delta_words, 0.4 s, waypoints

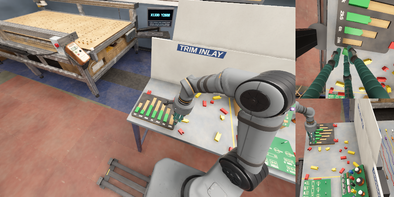R 182 621 341, 0 100 -1, -51 1 86, 27. Base. Camera 679, 0 77 64, 100 0 0

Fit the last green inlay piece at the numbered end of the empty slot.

R left 27 down 8 away 5 ccw 7 tipleft 1 close 3 B500500500
